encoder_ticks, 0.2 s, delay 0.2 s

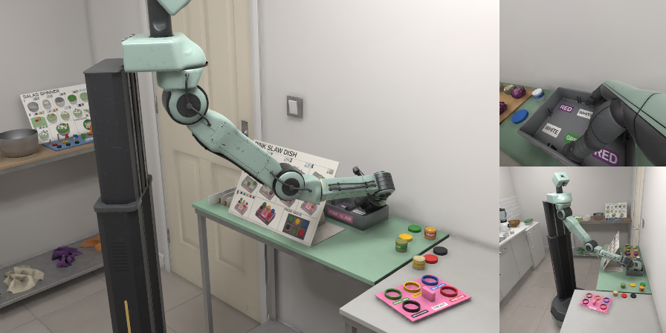R joints -18 41 46 49 -77 -22, 625 383 38, -55 39 -74, 65 75 -9, 66, tips 25 2 150, 19 123 149, 8 52 90, -13 49 79. Torso joints 681. Base. Camera 311 -1555 891, -3 94 -33, 100 2 -4
1848,2509,2575,2610,1168,1795,66,25,2,150,19,123,149,8,52,90,-13,49,79,681,0,0,2048

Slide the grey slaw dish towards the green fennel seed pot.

1871,2425,2723,2581,1216,1920,112,24,-30,140,18,155,131,8,52,90,-13,49,79,681,0,0,2048
